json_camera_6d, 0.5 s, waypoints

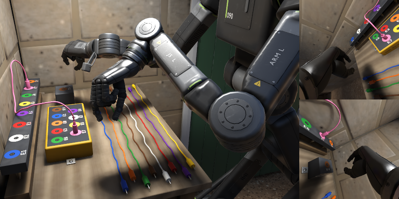R -296 -132 1005, -35 45 82, -85 -52 -8, 11, tips 15 28 124, 15 66 125, 6 43 74, -10 40 66, -21 39 59. L -101 38 633, -2 100 4, 92 0 40, 11, tips 15 -28 124, 15 -66 126, 6 -43 74, -10 -40 66, -21 -39 60. Base. Camera 460, 2 -91 -41
{"right": {"position": [-0.296, -0.132, 1.005], "rotation": [-0.395, 0.724, -0.565, -0.848, -0.524, -0.078], "gripper": 0.011, "thumb": [0.015, 0.028, 0.124], "index": [0.015, 0.066, 0.125], "middle": [0.006, 0.043, 0.074], "ring": [-0.010, 0.040, 0.066], "little": [-0.021, 0.039, 0.059]}, "left": {"position": [-0.101, 0.038, 0.633], "rotation": [-0.401, -0.045, 0.915, 0.916, 0.002, 0.401], "gripper": 0.011, "thumb": [0.015, -0.028, 0.124], "index": [0.015, -0.066, 0.126], "middle": [0.006, -0.043, 0.074], "ring": [-0.010, -0.040, 0.066], "little": [-0.021, -0.039, 0.060]}, "base": [0.000, 0.000, 0.000]}

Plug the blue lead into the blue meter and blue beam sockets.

{"right": {"position": [-0.257, -0.083, 1.107], "rotation": [0.127, 0.946, -0.298, -0.962, 0.045, -0.269], "gripper": 0.011, "thumb": [0.015, 0.028, 0.124], "index": [0.015, 0.065, 0.125], "middle": [0.006, 0.044, 0.074], "ring": [-0.010, 0.040, 0.067], "little": [-0.021, 0.040, 0.059]}, "left": {"position": [-0.073, 0.141, 0.627], "rotation": [-0.242, 0.424, 0.873, 0.945, -0.100, 0.310], "gripper": 0.011, "thumb": [0.016, -0.028, 0.125], "index": [0.015, -0.066, 0.126], "middle": [0.006, -0.043, 0.074], "ring": [-0.010, -0.040, 0.065], "little": [-0.021, -0.039, 0.060]}, "base": [0.000, 0.000, 0.000]}
